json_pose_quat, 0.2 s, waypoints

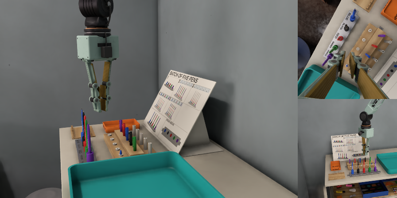R 549 -554 991, 1 0 -100, 41 -91 0, 15. Camera -449 -431 1223, 94 -28 -21, -29 -96 -1
{"arm": {"position": [0.549, -0.554, 0.991], "rotation": [0.001, -0.977, -0.211, -0.006], "gripper": 0.015}}

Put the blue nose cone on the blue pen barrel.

{"arm": {"position": [0.521, -0.577, 0.981], "rotation": [0.000, -0.939, -0.345, -0.001]}}
